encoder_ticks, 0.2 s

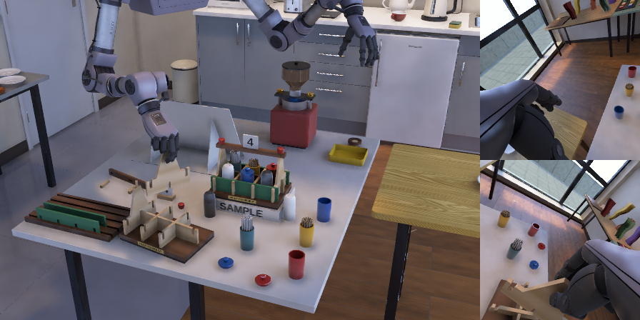R joints -8 17 114 12 -68 7, 444 -348 286, 1 -2 -100, 100 0 1, 3, tips 15 38 124, 21 56 125, 5 55 126, -12 43 56, -28 40 50. L joints 31 20 103 34 -100 5, 573 328 477, -9 -16 -98, -98 16 7, 96, tips 15 12 123, 26 -105 124, 5 -106 125, -16 -106 122, -40 -102 103. Torso joints 678. Base. Camera 1624 -1128 966, -67 60 -44, 67 74 -1
1962,2247,3343,2186,1274,2133,3,15,38,124,21,56,125,5,55,126,-12,43,56,-28,40,50,2401,2281,3222,2432,912,2104,96,15,12,123,26,-105,124,5,-106,125,-16,-106,122,-40,-102,103,678,0,0,2048

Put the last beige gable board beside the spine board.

2050,2222,3213,2256,1317,1978,0,17,58,116,20,45,121,5,44,120,-12,43,56,-28,40,50,2401,2281,3222,2434,912,2105,96,15,12,123,26,-105,124,5,-106,125,-16,-106,122,-40,-102,103,678,0,0,2048
